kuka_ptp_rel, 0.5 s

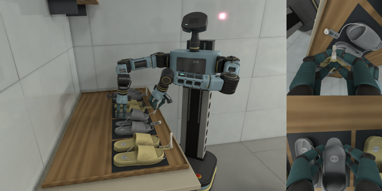R joints 80 54 -83 95 -104 90 3, 523 -293 73, 8 -11 -99, -80 -60 0, 42, tips 19 -29 130, 19 29 131, -19 35 131, -19 -35 131. L joints 83 11 -80 83 -81 77 48, 438 -105 134, -17 -42 -89, 93 -36 0, 3, tips 19 9 130, 19 -10 130, -19 -5 131, -19 4 132. Torso joints 638. Base. Camera 1342 364 599, -80 -48 -37, -51 86 -3

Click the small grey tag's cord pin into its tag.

R: PTP_REL {A1 -3.72, A2 -1.22, A3 0.02, A4 -6.05, A5 3.14, A6 -3.67, A7 -6.32}
R: GRIP(27.4)
L: PTP_REL {A1 7.71, A2 -12.48, A3 -7.56, A4 -2.80, A5 -4.45, A6 10.23, A7 10.91}
L: GRIP(0.0)
